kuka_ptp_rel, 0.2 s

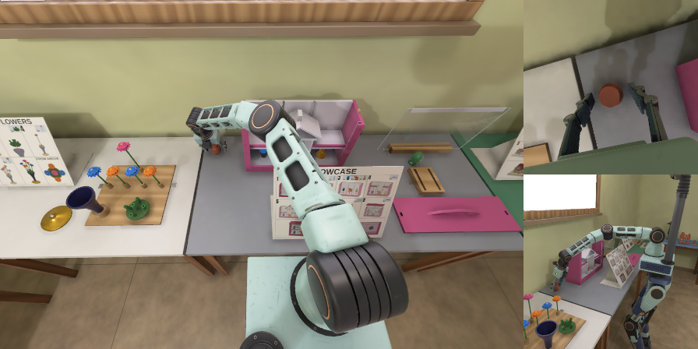R joints -12 88 52 53 95 -53 70, 665 352 36, 34 -1 -94, 0 -100 1, 77. Torso joints 406. Base. Camera -9 134 810, 56 -1 -83, -1 -100 0

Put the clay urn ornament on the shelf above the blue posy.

PTP_REL {A1 -0.24, A2 0.56, A3 -0.12, A4 -0.64, A5 -0.06, A6 0.26, A7 -0.17}
